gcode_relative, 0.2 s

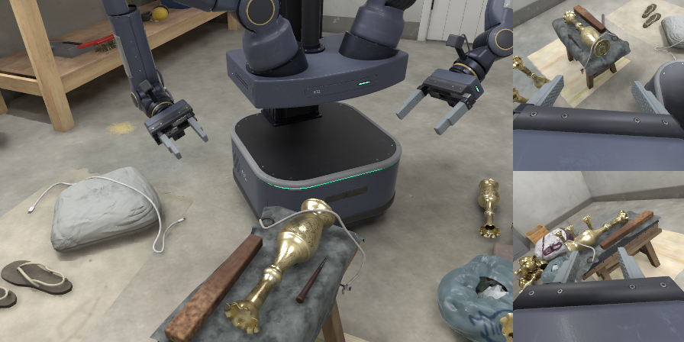R 255 -433 455, 95 25 -20, 18 -94 -30, 60. L 442 30 506, 12 -81 -57, -99 -2 -17, 110. Camera 1092 -557 934, -79 26 -56, 34 94 -4

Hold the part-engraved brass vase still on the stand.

T1 G91 G1 X4.9 Y13.6 Z-17.5 A-2.6 B-0.6 C0.8 S46.2
T2 G91 G1 X-2.7 Y-31.9 Z-9.5 A4.0 B2.8 C5.5 S110.0
